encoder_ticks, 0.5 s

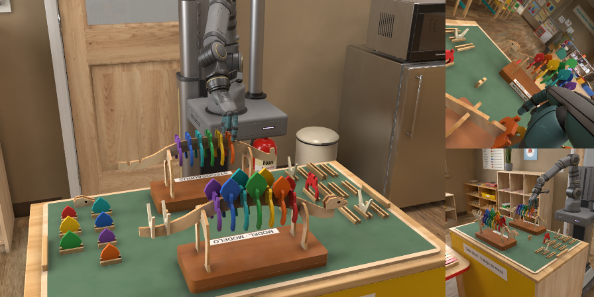R joints 22 3 -5 124 40 24 -59, 447 -126 189, -1 1 -100, 100 -1 -1, 36, tips 12 6 105, 13 73 105, 5 36 58. Torso joints 498. Base. Camera 1583 -530 653, -87 30 -39, 32 95 0
2294,2081,1995,3463,2506,2326,1382,36,12,6,105,13,73,105,5,36,58,498,0,0,2048

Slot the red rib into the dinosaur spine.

2241,2049,2034,3428,2336,2339,1623,37,13,5,105,13,74,105,5,37,61,498,0,0,2048
